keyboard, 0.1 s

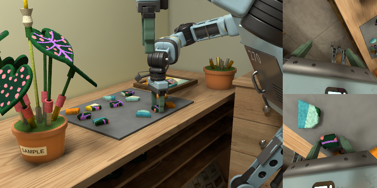R 63 442 1261, -1 100 0, -36 0 93, 65. L 14 97 716, 0 100 1, -4 -1 100, 110. Base. Camera 470, 0 29 96, 100 2 0

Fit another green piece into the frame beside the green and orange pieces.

R> x15
